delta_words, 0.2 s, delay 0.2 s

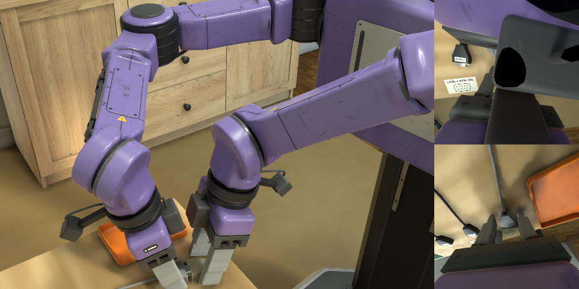R -66 552 477, 27 96 9, -30 0 95, 46. L -17 552 493, -26 96 -8, -31 0 95, 46. Camera 569, 0 57 82, 100 0 0

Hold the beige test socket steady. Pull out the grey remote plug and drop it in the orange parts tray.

R right 1 down 1 close 45 L right 0 tipaway 0 close 46
